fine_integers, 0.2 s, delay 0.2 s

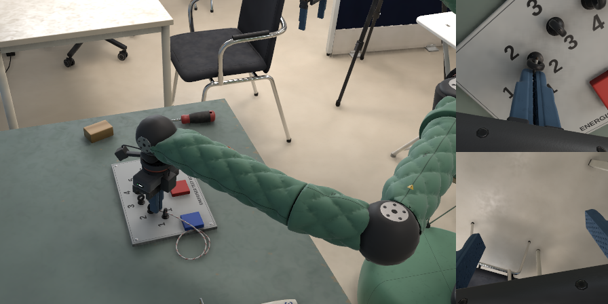R 641 12 990, 0 0 -100, 0 100 0, 110. L 547 864 835, 6 1 -100, 9 -100 0, 2. Camera -138 1547 1724, 46 -65 -60, -80 -60 4
64093,1245,99035,-1,-31396,38,11000,54685,86414,83526,-31343,-1343,-939,191

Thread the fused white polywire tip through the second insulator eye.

64090,1238,99037,-4,-31406,20,11000,54849,86539,83502,-31391,-748,-911,2702
